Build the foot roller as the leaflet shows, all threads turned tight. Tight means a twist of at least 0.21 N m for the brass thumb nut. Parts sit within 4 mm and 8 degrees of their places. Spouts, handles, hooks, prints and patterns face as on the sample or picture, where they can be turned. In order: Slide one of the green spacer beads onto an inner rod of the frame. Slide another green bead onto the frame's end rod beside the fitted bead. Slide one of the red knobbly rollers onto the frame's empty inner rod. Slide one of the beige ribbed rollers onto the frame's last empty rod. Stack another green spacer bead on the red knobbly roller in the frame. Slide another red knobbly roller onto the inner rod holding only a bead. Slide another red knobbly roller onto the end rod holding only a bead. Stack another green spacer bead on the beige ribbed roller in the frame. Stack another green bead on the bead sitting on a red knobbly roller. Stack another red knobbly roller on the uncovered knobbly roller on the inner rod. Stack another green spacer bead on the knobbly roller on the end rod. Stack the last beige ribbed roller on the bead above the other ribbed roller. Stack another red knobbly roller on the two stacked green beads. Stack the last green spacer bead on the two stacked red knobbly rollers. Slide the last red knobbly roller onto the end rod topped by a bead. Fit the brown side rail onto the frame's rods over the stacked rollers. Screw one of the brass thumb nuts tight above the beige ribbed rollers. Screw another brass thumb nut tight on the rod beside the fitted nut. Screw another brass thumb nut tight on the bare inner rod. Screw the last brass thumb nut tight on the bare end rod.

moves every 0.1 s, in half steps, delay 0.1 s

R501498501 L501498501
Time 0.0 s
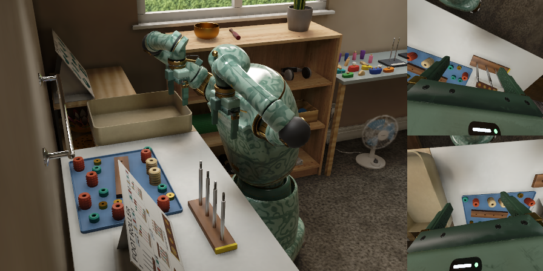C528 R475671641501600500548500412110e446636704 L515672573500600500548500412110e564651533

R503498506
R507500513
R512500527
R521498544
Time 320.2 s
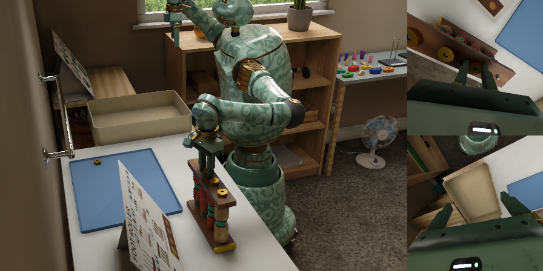C528 R469636714500600500515500401110e468602783 L502691538501600500458500591028e567652563

L500498500500596500500
L500498500500562500500
hold
L503498501500506500500
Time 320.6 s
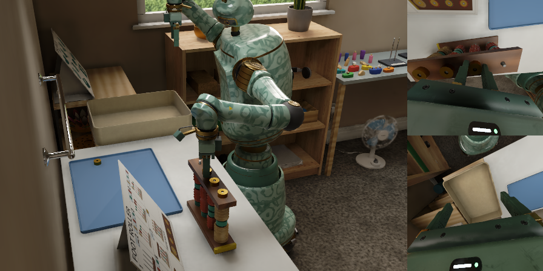C528 R469636714500600500515500401110e468602783 L501691538501600500501500600029e566652563

hold
hold
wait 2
L502498499500502500510
L502498499500502500509
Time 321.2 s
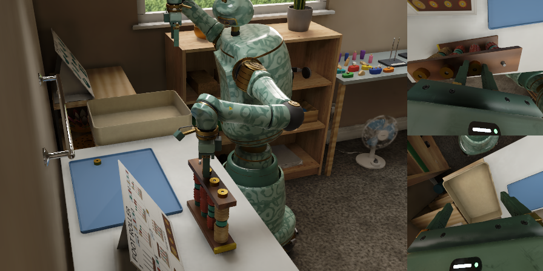C528 R469636714500600500515500401110e468602783 L501691538501600500502500600030e566652563

hold
L501500502500500500500
hold
hold
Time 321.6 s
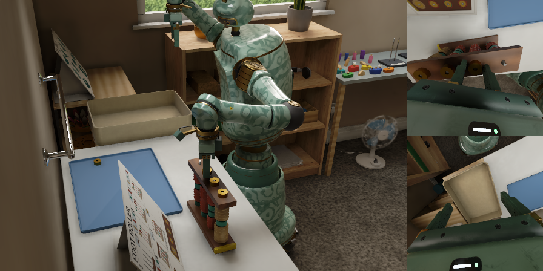C528 R469636714500600500515500401110e468602783 L502691538501600500503500600038e567652563

hold
L502488499
L500476500
L493458508501494502500
L484446521502486503504
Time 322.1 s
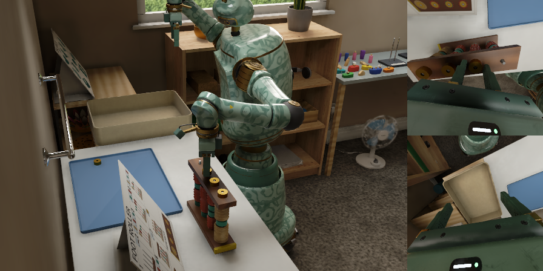C528 R469636714500600500515500401110e468602783 L501687538501600500502500600038e565651563

L461456545505472504500
L440478569508456507500
L432490578511448507500
L431492581513448506503
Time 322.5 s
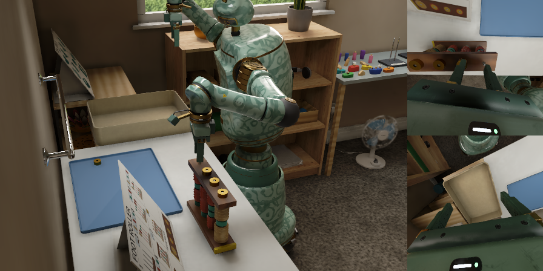C528 R469636714500600500515500401110e468602783 L493680547497600503482497598042e561649562

L429496582516448507500
L427502578516446507500
L423514571516448505500
L420524566516450505500
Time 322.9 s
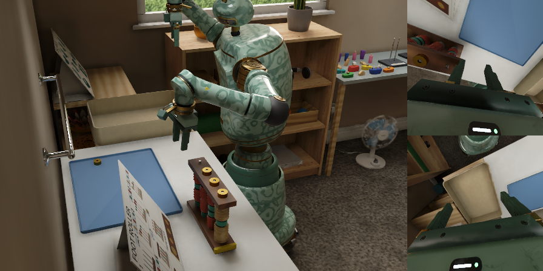C528 R469636714500600500515500401110e468602783 L476680566489599511442485580045e549646560

L420532562518450504500
L419536560518452504500
L418540558517452502500e441494501
L420540557519452501500e439498507
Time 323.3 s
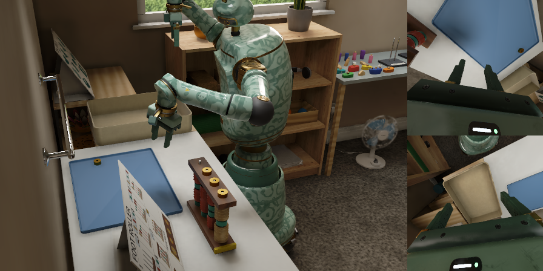C528 R469636714500600500515500401110e468602783 L458687580482597518418475551045e536646560

L419536555519452501500e440502508
L420538557521452500500
L419538555521454500500
L420540557521454500500
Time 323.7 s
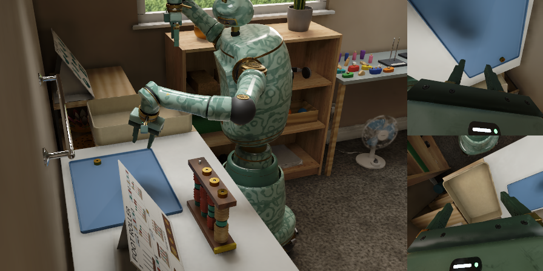C528 R469636714500600500515500401110e468602783 L441696592476594524405472515045e522647563

L420538557522454499500
L419536555524454498500
L419538555523454496500
L419538555525456495500
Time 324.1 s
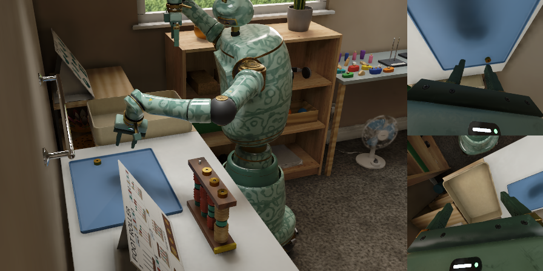C528 R469636714500600500515500401110e468602783 L425703603470590530405474482045e511650567

L419538555525456495500
L419538555525456495500e434518546
L419538555527458494500
L422540553527460494500
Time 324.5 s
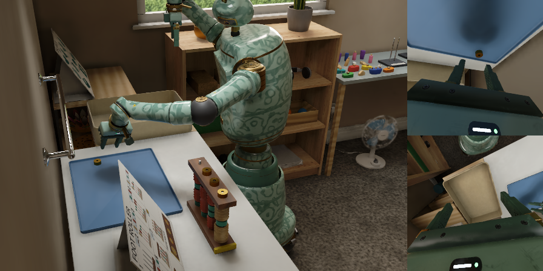C528 R469636714500600500515500401110e468602783 L408712616463586536416486448045e496654576

L440548541520468495500
L459552525512478498500
L478542510506488499500
L492528502
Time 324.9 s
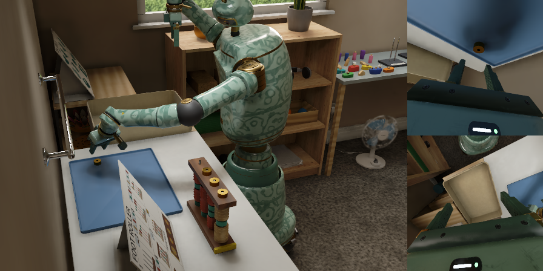C528 R469636714500600500515500401110e468602783 L395722625459582540430500428045e486661587

L499514498
hold
hold
hold
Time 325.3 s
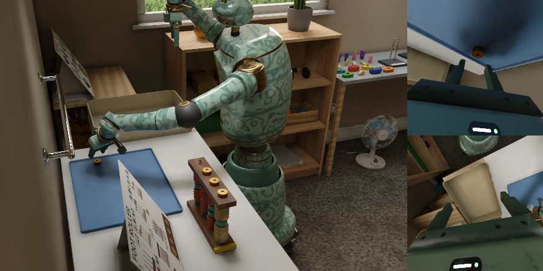C528 R469636714500600500515500401110e468602783 L393726626458582540432500427045e485664589

hold
hold
L500498500
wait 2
L500508500
L500518500501500502500
L500528500
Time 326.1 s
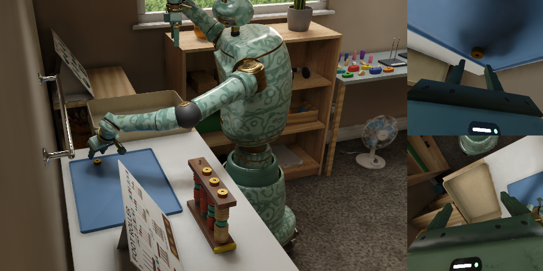C528 R469636714500600500515500401110e468602783 L393728626458582540432500427045e485664589

L500532500
L500526500
L502516499
hold
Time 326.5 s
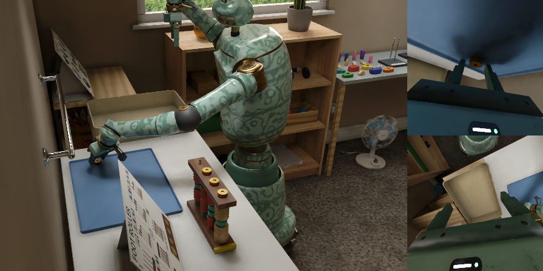C528 R469636714500600500515500401110e468602783 L393734625457581540432500427045e485669591

hold
L501498502500502500460
L501498502500502500460
L501498502500500500472
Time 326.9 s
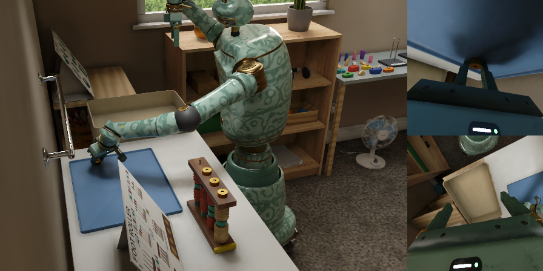C528 R469636714500600500515500401110e468602783 L393734626458581540431500428028e485669591

hold
hold
hold
L500488500
L502474496e501478490
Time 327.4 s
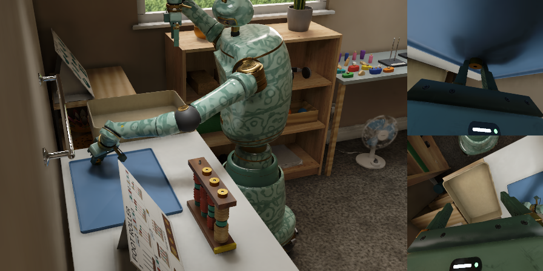C528 R469636714500600500515500401110e468602783 L393734626458581540431500428028e485669591

L510452490500496500500
L519438477499488498500
L539444451499476498500
L558460428499466498500
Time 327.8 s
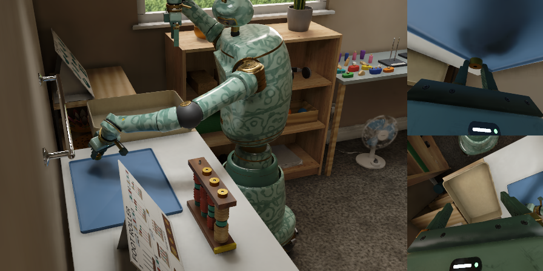C528 R469636714500600500515500401110e468602783 L395725623456581538434500425028e487662586

L568470418499462498500
L569472415499460498500
L569470415500460500500
L569470415502460503500
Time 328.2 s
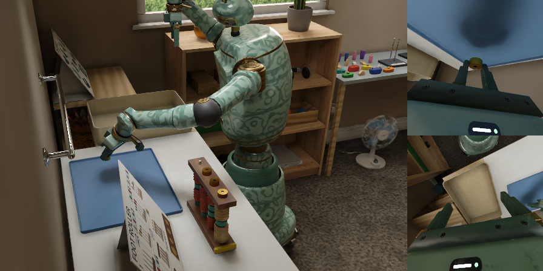C528 R469636714500600500515500401110e468602783 L408718606448582523458499409028e503654572

L569470415501462506500
L568470413501460506500
L569470415504460507500
L570468417505462509500
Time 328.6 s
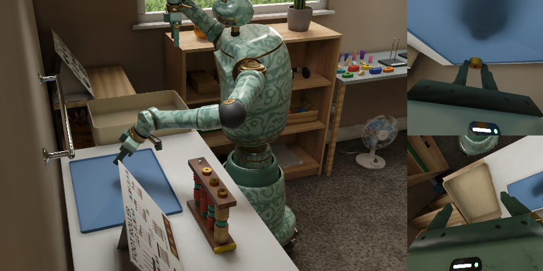C528 R469636714500600500515500401110e468602783 L423711588440580507486499401028e523651563

L573462422503466510500
L577458429503468510500
L582452442505472509500
L586448453506476506500
